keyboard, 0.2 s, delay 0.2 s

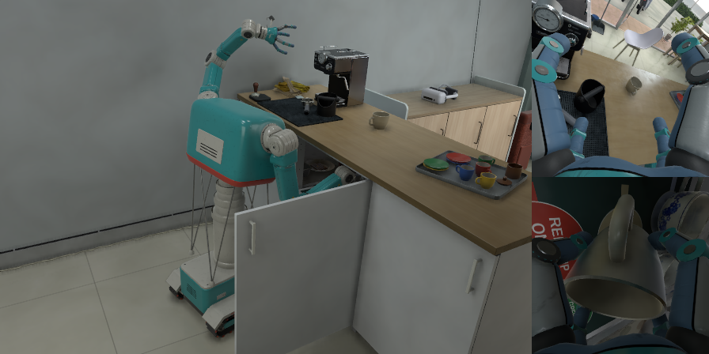R 475 1063 1966, 45 83 33, 89 -37 -28, 70, tips 0 -43 123, 42 0 123, 0 41 123, -44 0 123. L 129 378 2364, 95 24 18, 27 -95 -18, 120, tips 0 67 123, 66 0 123, 0 -66 123, -67 0 123. Base. Camera 1618, 1 43 90, 100 -3 0

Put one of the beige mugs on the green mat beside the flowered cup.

R> d6 f2 w5 k6 e1 j4 x15
